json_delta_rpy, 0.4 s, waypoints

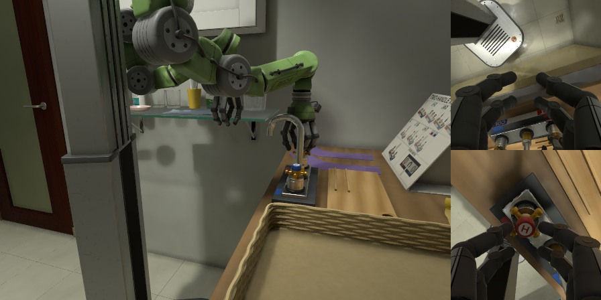R 467 71 114, 0 0 -100, 49 -87 0, 32, tips 18 -24 147, 18 24 147, -18 23 146, -18 -23 147. L 244 171 191, 0 0 -100, 70 71 0, 24, tips 18 20 147, 18 -20 147, -18 -20 147, -18 20 147. Base. Camera 155 -793 345, 8 96 -26, 100 -9 -1

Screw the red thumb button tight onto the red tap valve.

{"right": {"position": {"x": -1.5, "y": 7.1, "z": 0.9}, "rotation": {"roll": -0.1, "pitch": -0.2, "yaw": -23.9}, "grip": 0.14, "thumb": {"thumb_x": 0.0, "thumb_y": 5.9, "thumb_z": -0.6}, "index": {"index_x": 0.0, "index_y": -6.4, "index_z": -1.0}, "middle": {"middle_x": 0.0, "middle_y": -8.2, "middle_z": 0.1}, "ring": {"ring_x": 0.0, "ring_y": 9.2, "ring_z": 0.0}}, "left": {"position": {"x": -0.1, "y": 0.2, "z": 0.0}, "thumb": {"thumb_x": 0.0, "thumb_y": 0.4, "thumb_z": 0.6}, "index": {"index_x": 0.0, "index_y": -0.3, "index_z": 0.1}, "middle": {"middle_x": 0.0, "middle_y": -0.3, "middle_z": 0.1}, "ring": {"ring_x": 0.0, "ring_y": 0.3, "ring_z": 0.1}}}
